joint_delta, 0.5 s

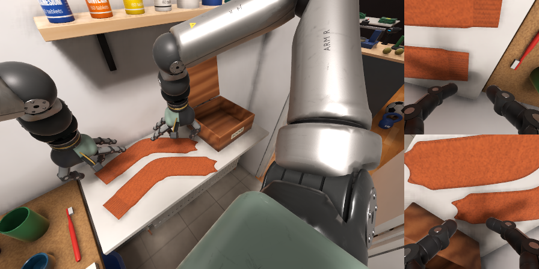R joints -31 135 35 126 -67 17 114, 459 -324 952, 12 -13 -98, 73 68 -1, 36, tips 0 -28 145, 23 103 129, 0 26 147, -23 103 129. L joints 121 3 -111 93 -69 16 98, 554 -35 950, 24 2 -97, -14 99 -2, 35, tips 0 28 145, 23 -102 129, 0 -26 147, -23 -102 129. Torso joints 635. Base. Camera 114 -64 1366, 50 -52 -69, -72 -70 0

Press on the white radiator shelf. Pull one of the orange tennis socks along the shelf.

R500501501502500500502500t500500500i500500500m500500500r500500500 L500502501503500499501501t500500500i500500500m500500500r500500500 B517470495
